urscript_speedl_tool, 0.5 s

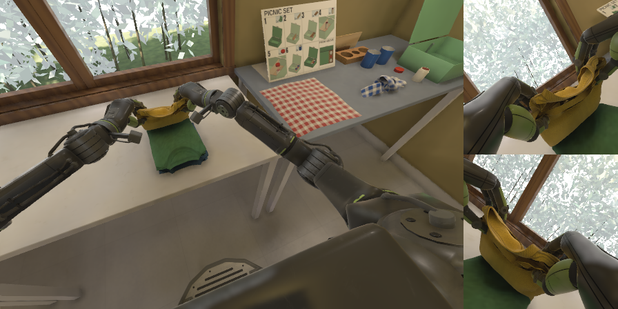R -175 413 530, -51 80 30, -59 -58 55, 6, tips 17 41 122, 21 62 125, 4 62 125, -12 58 122, -27 59 109. L -292 408 473, 13 78 61, 4 61 -79, 6, tips 16 -41 122, 21 -63 125, 4 -60 125, -12 -57 122, -28 -59 109. Base. Head -20 52. Camera 545, 0 79 61, 100 0 0

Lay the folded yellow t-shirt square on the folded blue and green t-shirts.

speedl(in_tool([0.018, -0.064, 0.011, -0.06, -0.02, -0.02]), a=5) # right
rq_move(255) # right
set_thumb([0.000, 0.000, 0.000]) # right
set_index([0.000, 0.000, 0.000]) # right
set_middle([0.000, 0.000, 0.000]) # right
set_ring([0.000, 0.000, 0.000]) # right
set_little([0.000, 0.000, 0.000]) # right
speedl(in_tool([0.015, 0.064, 0.008, 0.06, -0.02, 0.02]), a=5) # left
rq_move(255) # left
set_thumb([0.000, 0.000, 0.000]) # left
set_index([0.000, 0.000, 0.000]) # left
set_middle([0.000, 0.000, 0.000]) # left
set_ring([0.000, 0.000, 0.000]) # left
set_little([0.000, 0.000, 0.000]) # left
set_base([0.000, 0.000, 0.000])
set_head([0.00, 0.00])
